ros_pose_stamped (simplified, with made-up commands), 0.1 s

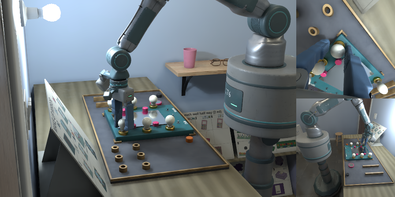R 639 35 65, 0 0 -100, 45 -89 0, 45. Base. Camera 948 1399 663, -28 -90 -34, -96 29 1
pose: {position: {x: 0.6390, y: 0.0351, z: 0.0647}, orientation: {x: -0.973, y: -0.231, z: 0.000, w: 0.002}}
gripper: {position: 0.0449}
base: {forward: 0.0000, left: 0.0000, turn_left: 0.000}

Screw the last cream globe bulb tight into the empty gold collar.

pose: {position: {x: 0.6462, y: 0.0388, z: 0.0653}, orientation: {x: -0.909, y: -0.417, z: 0.001, w: 0.002}}
